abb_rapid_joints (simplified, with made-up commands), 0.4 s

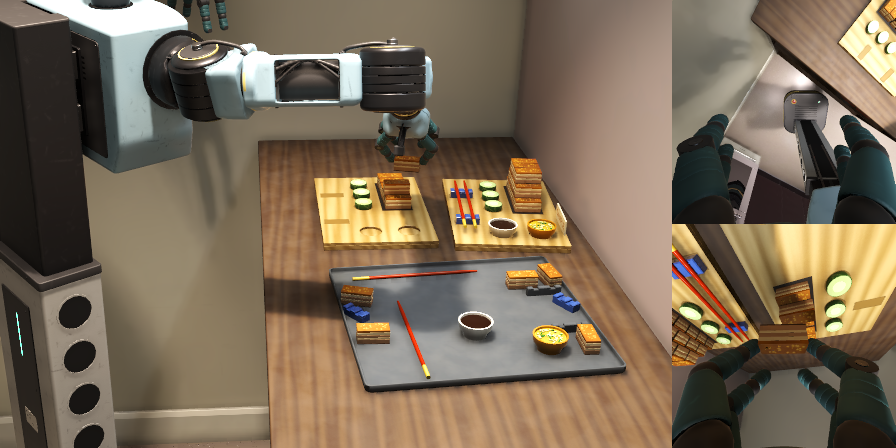R joints 104 58 -116 108 83 -39 -75, 554 -177 132, 45 36 -82, -62 78 0, 43, tips 19 -30 131, 19 29 131, -19 23 130, -19 -23 130. L joints 149 59 -117 121 -53 97 -33, 349 218 336, 0 0 -100, 0 -100 0, 112, tips 19 66 131, 19 -66 131, -19 -66 131, -19 66 131. Torso joints 730. Base. Camera -676 -1403 789, 59 69 -43, 76 -65 2
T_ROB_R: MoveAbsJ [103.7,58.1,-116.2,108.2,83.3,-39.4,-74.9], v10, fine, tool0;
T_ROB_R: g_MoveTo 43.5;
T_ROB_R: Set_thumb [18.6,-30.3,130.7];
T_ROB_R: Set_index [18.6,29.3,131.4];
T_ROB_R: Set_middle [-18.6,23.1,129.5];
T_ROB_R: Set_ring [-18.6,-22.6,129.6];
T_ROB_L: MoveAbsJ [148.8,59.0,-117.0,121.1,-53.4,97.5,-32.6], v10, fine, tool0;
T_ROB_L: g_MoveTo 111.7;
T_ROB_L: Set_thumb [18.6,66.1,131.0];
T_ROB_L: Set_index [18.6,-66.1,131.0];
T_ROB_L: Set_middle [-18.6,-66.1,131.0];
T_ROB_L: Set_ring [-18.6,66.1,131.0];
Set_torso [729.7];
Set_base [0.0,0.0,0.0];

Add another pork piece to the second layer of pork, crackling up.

T_ROB_R: MoveAbsJ [96.7,49.4,-111.2,97.7,99.1,-37.9,-101.1], v150, fine, tool0;
T_ROB_R: g_MoveTo 28.7;
T_ROB_R: Set_thumb [18.6,-26.3,130.8];
T_ROB_R: Set_index [18.6,21.4,130.5];
T_ROB_R: Set_middle [-18.6,24.8,130.5];
T_ROB_R: Set_ring [-18.6,-24.0,130.5];
T_ROB_L: MoveAbsJ [148.8,59.2,-117.0,121.2,-53.3,97.5,-32.5], v10, fine, tool0;
Set_base [0.0,0.1,0.0];
